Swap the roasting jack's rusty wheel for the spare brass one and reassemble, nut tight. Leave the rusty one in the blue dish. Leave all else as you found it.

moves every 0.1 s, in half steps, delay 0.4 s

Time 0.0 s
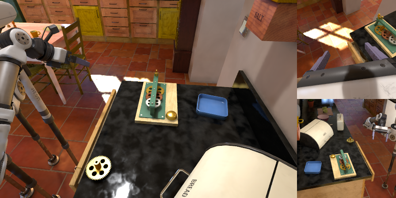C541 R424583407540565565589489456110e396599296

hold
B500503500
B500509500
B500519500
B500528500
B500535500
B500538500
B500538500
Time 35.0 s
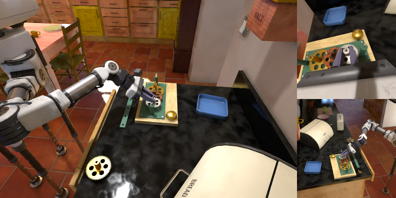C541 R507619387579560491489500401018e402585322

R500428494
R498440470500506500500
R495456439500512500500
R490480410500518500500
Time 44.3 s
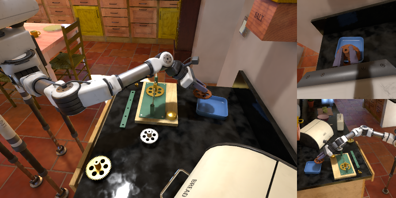C541 R568609392583556496495500400018e439587354

hold
hold
hold
R500510503
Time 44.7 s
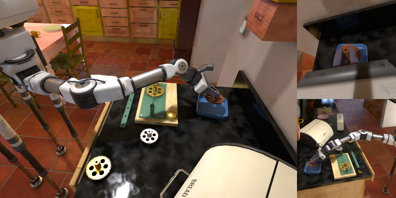C541 R578615391583556495494500400018e444591362

R499524501
R499542501
R500548500
R500542500
R500528500
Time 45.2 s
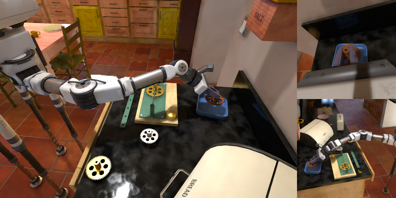C541 R578616391583556495494500400018e444592362

R499510499
hold
hold
hold
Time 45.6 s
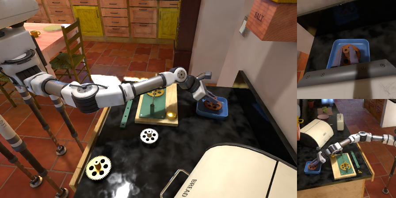C541 R578625391583556495494500400018e444596362

R500504500501500501518
hold
hold
hold
hold
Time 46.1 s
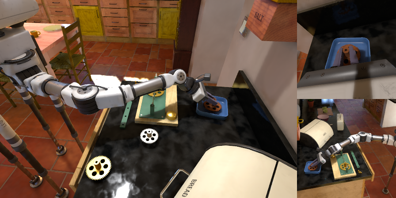C541 R578626391583555495494500400018e444596361

R500500500500500500500
hold
hold
R500492500
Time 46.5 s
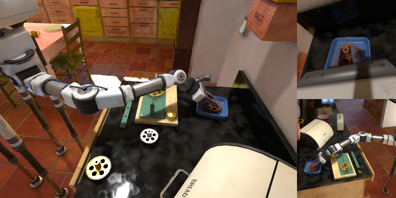C541 R578626391583556495494500400036e444596361

R500478500
R496454496
R487430487500502500500
R464432468500508500500
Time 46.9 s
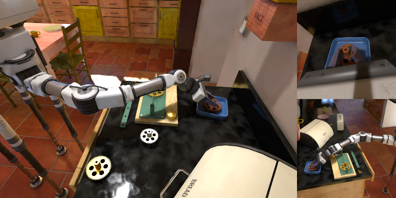C541 R578626391583556495494500400036e444596361

R437460444500512500500
R417490425499516501500
R408502417501518501500
R405504417501518501500e425486416
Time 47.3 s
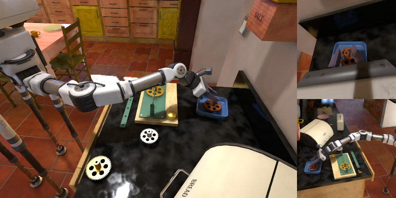C541 R576616389583556495493501400036e443592360

R405506417501518501500
R405506417500518503500
R405506419500518503500
R403504422500516503500
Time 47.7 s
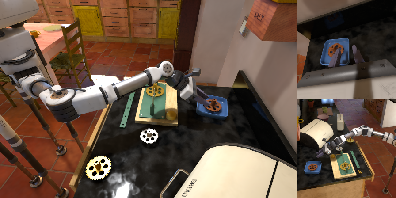C541 R557613373582556484481501402036e429588341

R400504425501518501500
R397504425501518501500e412490453
R397504428500518503500
R394504431500518503500
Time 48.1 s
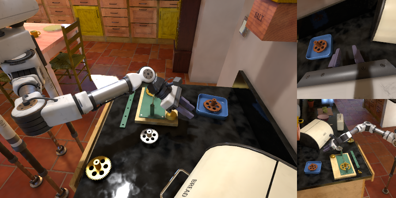C541 R538613357578557475469500405036e412586328

R393504435501518501500
R390504438501518501500
R390504441500518503500e396494478
R387504444500518503500e395492485
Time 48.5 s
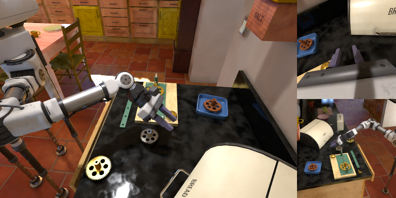C541 R520614344575557467459500409036e399585321

R387504447500518500500e392496490
R387504447501518501500
R387504447501518501500
R389504448500518503500
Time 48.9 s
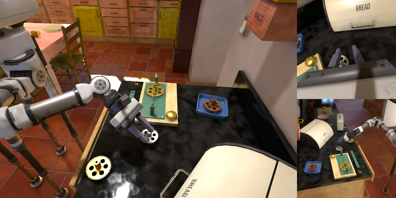C541 R495614331569558457447500415036e374584315

R392504451500518503500
R413506460501514501500
R444516474500508500500
R476518488500504500500e475506506
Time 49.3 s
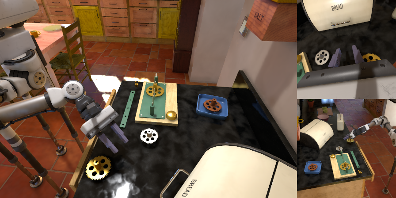C541 R472615320563558449437500422036e352585315

R493512496
hold
hold
hold
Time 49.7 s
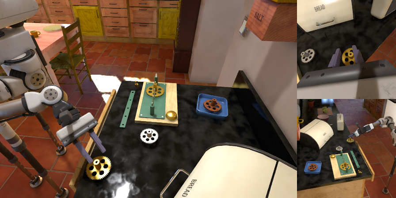C541 R459617315560559445432500427036e339587317

hold
R500508497
R499518496
R497532494
R497540494
R499538496
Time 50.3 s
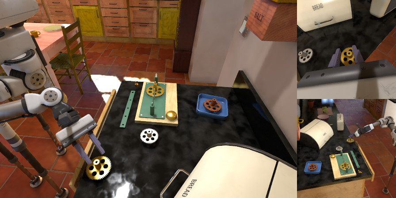C541 R459618314559559445432500427036e339587317

R499528499
R500514500
hold
hold
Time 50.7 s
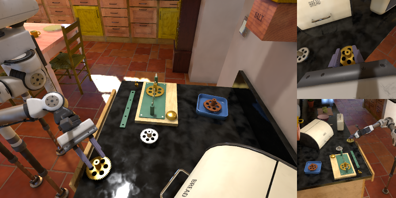C541 R459624313559559445432500427036e338592317

R500500500500500500464
hold
hold
hold
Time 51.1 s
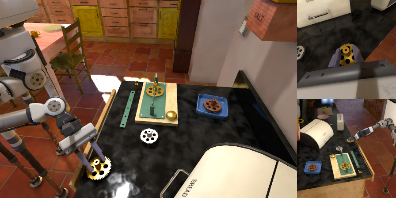C541 R459627313559559445432500427036e338593317

hold
hold
hold
hold
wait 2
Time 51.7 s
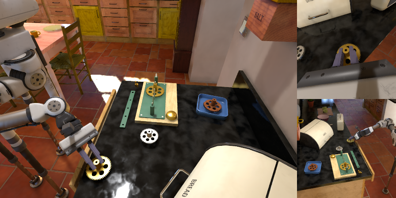C541 R459627313559559445432500427018e338593317

R500486500
R501470504
R506450523500496500500e511462503
R515440548500490500500
R527448579499482499500
R534464600499478499500
R539478610500476500500e561476492
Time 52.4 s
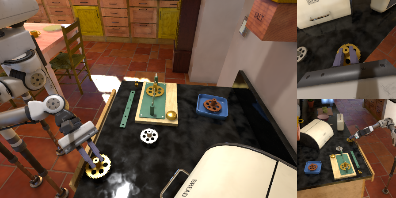C541 R459622315559559446432500426018e339589317

R539478613500476500500e564472492
R541478610500474500500e571474496
R544478610500474500500e579476499
R550478607500476500500
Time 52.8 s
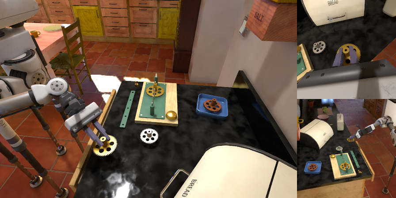C541 R466614333566559454443500418018e347583316

R554476605499476499500
R558478601499474499500
R561478598500474500500
R567478595501476499500e592480523
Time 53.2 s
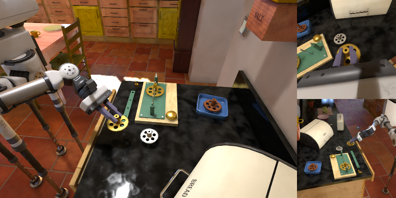C541 R475610355573559466458500409018e363578315

R571476594501476499500
R574478591500476500500
R574478588500476500500
R571478585499476499500
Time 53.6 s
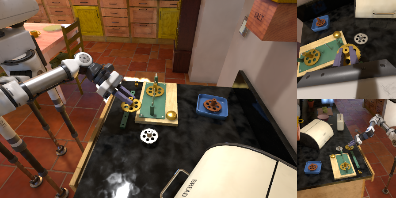C541 R487605375578559479474500403018e383574318

R563482575500478497500
R543496553501484499500
R523512528
R509514508500498500500
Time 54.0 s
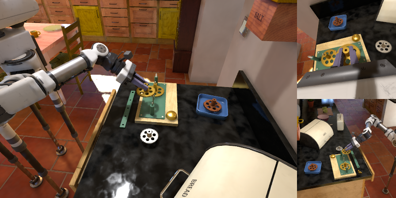C541 R502601393580559492491500400018e401572325

hold
hold
hold
hold
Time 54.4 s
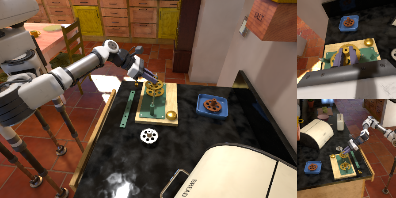C541 R509602401581559498498500400018e408574328

R500506500
R501512499
R500520500e500504497
R499524499
R499536499
R500550500
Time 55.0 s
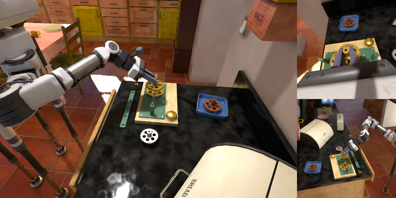C541 R509603401581559498498500400018e408574328

R500556500
R499556499
R499544499
R500530500
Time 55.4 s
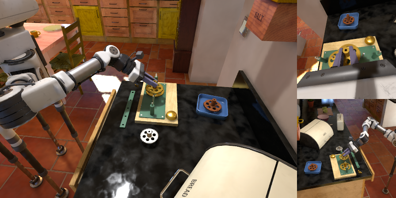C541 R509608400581559498498500400018e408576328

R500514500
R500504500
hold
hold
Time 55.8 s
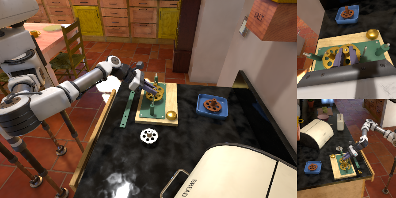C541 R509620400581559498498500400018e410583327

R500504500501500501518
hold
hold
hold
hold
